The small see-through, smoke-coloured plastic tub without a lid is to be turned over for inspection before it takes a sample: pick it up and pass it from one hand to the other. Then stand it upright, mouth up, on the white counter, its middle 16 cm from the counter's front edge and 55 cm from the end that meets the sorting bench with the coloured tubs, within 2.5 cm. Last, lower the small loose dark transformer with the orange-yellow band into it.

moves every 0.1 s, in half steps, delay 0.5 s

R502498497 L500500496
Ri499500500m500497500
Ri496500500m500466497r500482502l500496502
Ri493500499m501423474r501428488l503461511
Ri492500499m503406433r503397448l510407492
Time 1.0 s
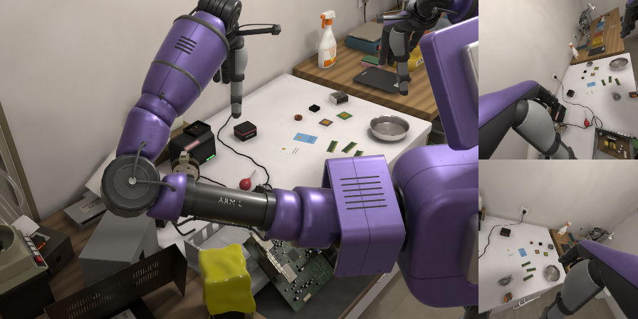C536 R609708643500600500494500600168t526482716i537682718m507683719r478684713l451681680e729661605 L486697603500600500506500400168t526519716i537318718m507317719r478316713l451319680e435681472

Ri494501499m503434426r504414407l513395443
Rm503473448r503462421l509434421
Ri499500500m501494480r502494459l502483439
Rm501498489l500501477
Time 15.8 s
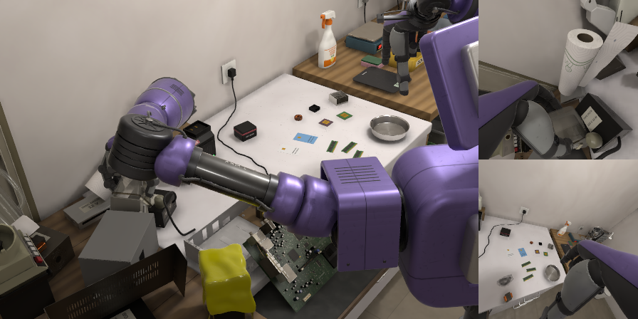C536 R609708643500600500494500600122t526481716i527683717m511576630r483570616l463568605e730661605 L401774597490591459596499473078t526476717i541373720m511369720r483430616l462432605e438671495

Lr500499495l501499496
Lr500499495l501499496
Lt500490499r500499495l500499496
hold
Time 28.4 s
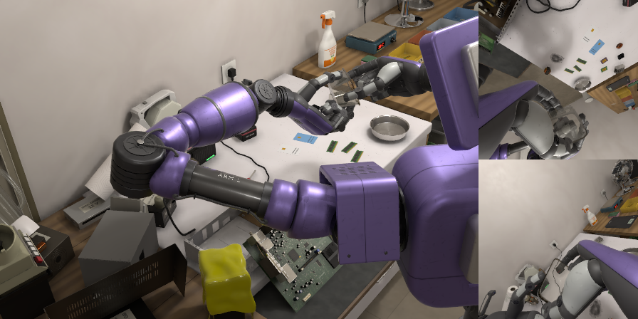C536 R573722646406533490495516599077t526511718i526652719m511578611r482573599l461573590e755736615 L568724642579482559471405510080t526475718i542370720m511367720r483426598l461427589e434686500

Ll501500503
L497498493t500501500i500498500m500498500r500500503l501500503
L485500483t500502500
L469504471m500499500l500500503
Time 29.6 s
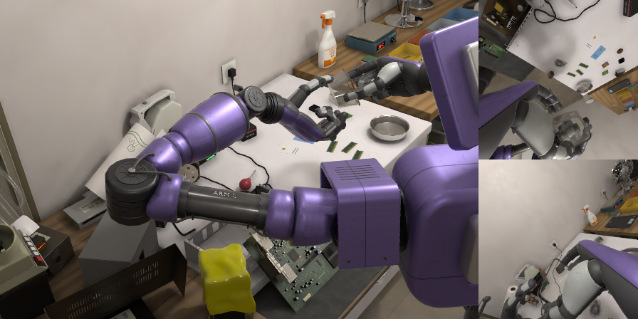C536 R573722646406533490495516599078t526511718i526652719m511579609r483574598l461573589e755736615 L559726635579483559472405510104t526483718i542353720m511353719r483429616l462431604e429703489

R494510501504494493500 L418484490493522529500
R492518505509490487500e503476502 L424480496492522531500e503318533
R491526506512486481500e501464503 L425480499492522531500e514314542
R488530507515482476500 L425482499494522532500
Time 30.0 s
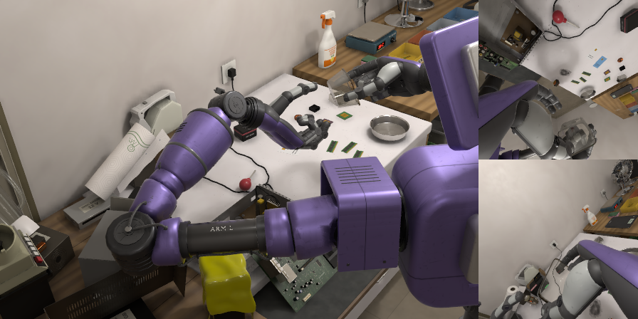C536 R573722646406533490495516599078t526511718i526652719m511579609r483574598l461573589e755736616 L545728628582489557478403513104t526483718i542353720m511353719r483429616l462431604e429732482

R485536509517482473500 L422482500494520532500
R483536508518482471500 L423482498493520533500
R483538508518482471500 L426480498493520533500
R484538506520482472500 L427480499493520533500
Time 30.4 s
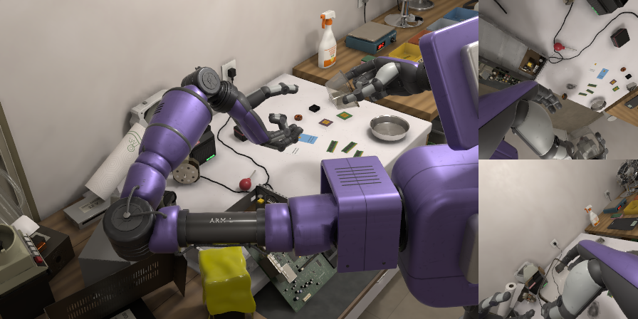C536 R572724647409539487492513599078t526511718i526652719m511579609r483574598l461573589e755733616 L526727625590508543500402520104t526483718i542353720m511353719r483429616l462431604e428717485

R483538508520482472500 L429482500493520533500
R480538506518482471500 L427484499495520535500
R480538506518482471500 L427484499495520535500
R481538504520482472500 L433486497494518532500
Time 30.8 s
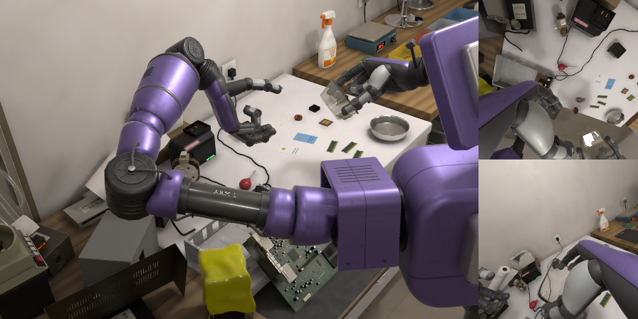C536 R569733648420556480479505598078t526511718i526652719m511579609r483574598l461573589e752722617 L510725624592530526524406523104t526483718i542353720m511353719r483429616l462431604e432691491

R481540504520482472500 L443486497493516529500
R478542505519482474500 L456490498497512524500
R478542505519484474500 L468492498498508518500
R479540503522484474500 L482496495498504511500
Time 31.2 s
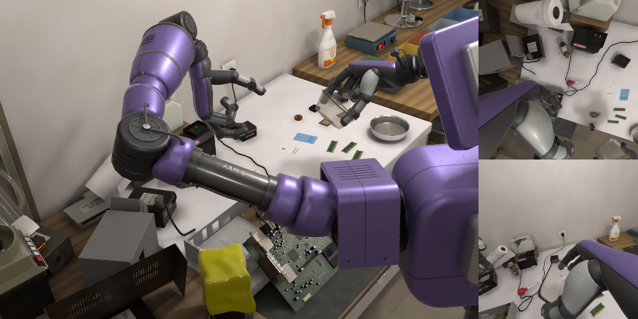C536 R566743650437574477464498593078t526511718i526652719m511579609r483574598l461573589e745713618 L493723623586551509548415521104t526483718i542353720m511353719r483429616l462431604e439672499

R478540500522482474500 L493496496
R478544500520482472500 L499498494501500503500
R477548502520482472500
R479562503521482475500
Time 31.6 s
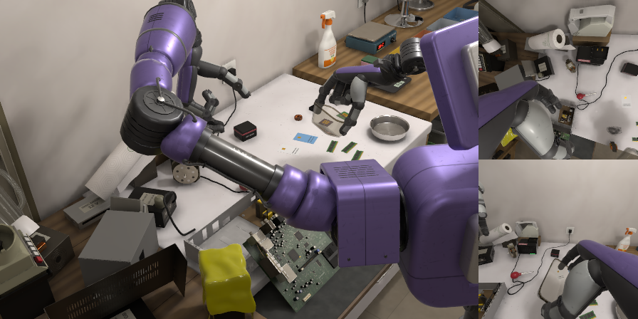C536 R564752652454586479451495587078t526511718i526652719m511579609r483574598l461573589e733706618 L481722623576565497564426518104t526483718i542353720m511353719r483429616l462431604e445661506

R481580500520484477500
R487594499516488482500
R489596498512492489500
R494586498508494495500e479572503
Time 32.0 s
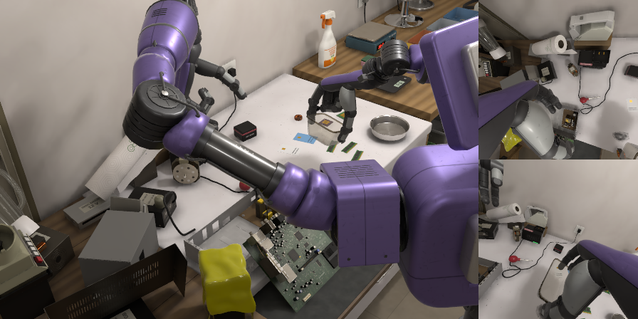C536 R560764654478597487437496577078t526511718i526652719m511579609r483574598l461573589e719701617 L477722622572570494569430516104t526483718i542353720m511353719r483429616l462431604e446659507

R499576497506498499500e490590505
R504558498e495576504
R500542496
R500526496
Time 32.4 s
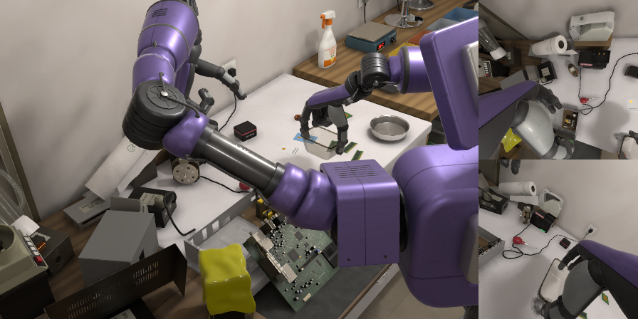C536 R557780656497600496427501568078t526511718i526652719m511579609r483574598l461573589e706702616 L477722622571570494570430516104t526483718i542353720m511353719r483429616l462431604e446659506

R500522496
R501514498
hold
hold
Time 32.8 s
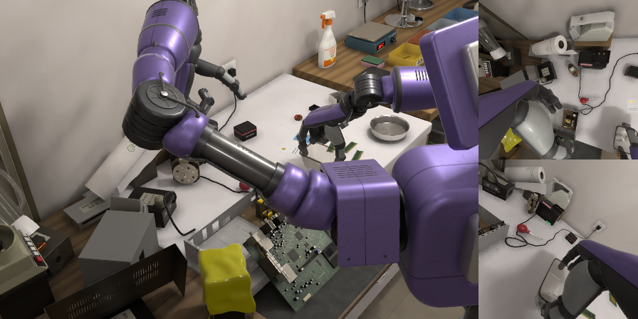C536 R557797656501600499425501566078t526511718i526652719m511579609r483574598l461573589e703715616 L477722623571570494570430516104t526483718i542353720m511353719r483429616l462431604e446659506

L499498497
hold
hold
L501498498
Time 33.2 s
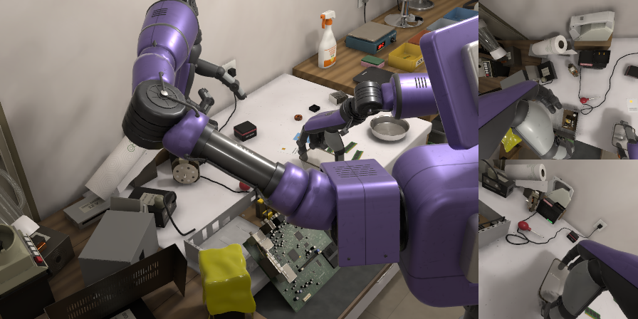C536 R556801656500600500425500567078t526511718i526651719m511579609r483574598l461573589e704717616 L477722622571570494570430516104t526483718i542353720m511353719r483429616l462431604e446659506

hold
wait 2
Rt501508500i501493501r499501499
Rt500504500i500497500r500501500
Rt500499500i499500500r500499500
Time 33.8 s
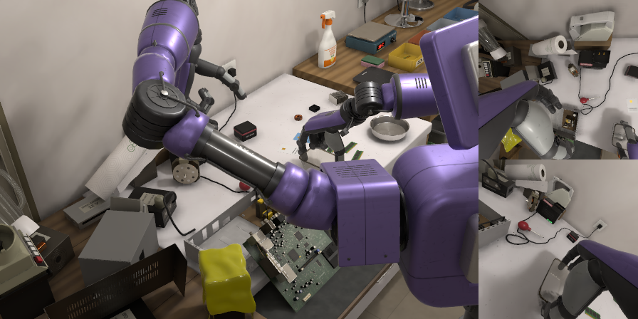C536 R556801656499600500425499567078t526511718i526651719m511579609r483574598l461573589e704717616 L477722622571570494570430516104t526483718i542353720m511353719r483429616l462431604e446658507

Rt500498500i500502500r500499500
Rt500497500i500503500
Rt500496500i500504500
Rt500491500i500510500m500498506r500499503l501498503 L500498496
Rt500487500i500514500m500499510r500499507l501496505
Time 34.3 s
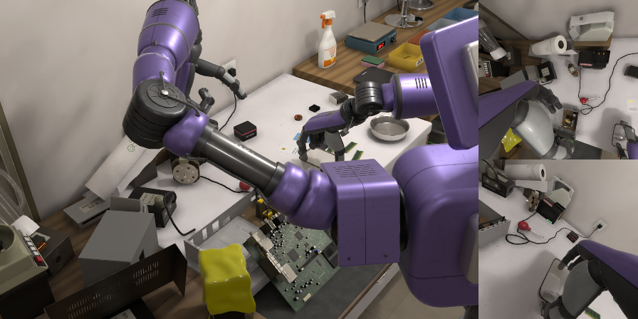C536 R556801656499600500425499567078t526511717i526652719m511579609r483575598l461573589e704717616 L477722623571570494570430516104t526483718i542353720m511353719r483429616l462431604e446658507

Rt500490500m500499510r500498506l501497510
Ri500505500m500500511r500498511l501500507
Rm500499509l501499504
R500486496m500499508r500499508l501500503
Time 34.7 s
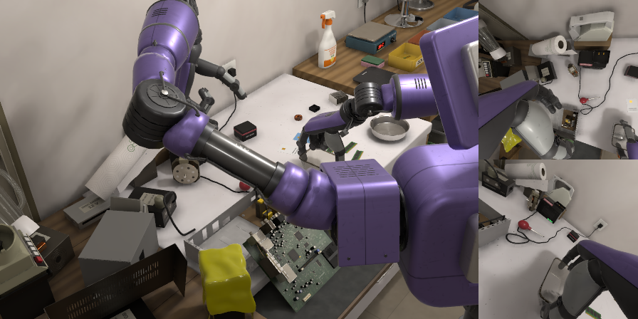C536 R556802657500600500425500567084t526507718i526656719m511579610r483574598l461573589e704718616 L477722623571570494570430516104t526483718i542353720m511353719r483429616l462431604e446658507

R500468496i500499500l500500503
R501442498r500500503l501500503
R501422498t500501500i500498500m500500501l501499503
R503406495500502500500t500510500i500491500
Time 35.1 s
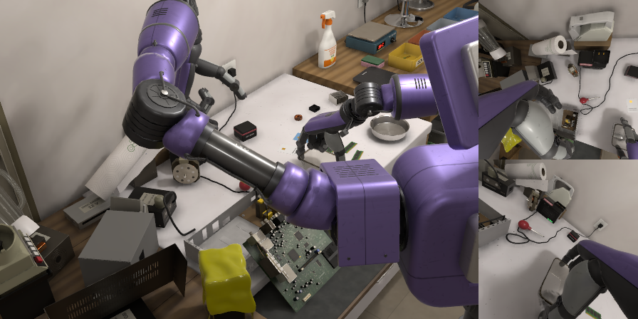C536 R556802656500600500425500567101t526495718i526669719m511577624r483571609l462570599e703718616 L477722623571570494570430516104t526483718i542353720m511353719r483429616l462431604e446658507

R507400493498508499500t500513500i500487500
R515418488499518497500t500512500i500487500
R522452483501528498500t500511500i500487500
R527484479501534498500t500511500i500487500
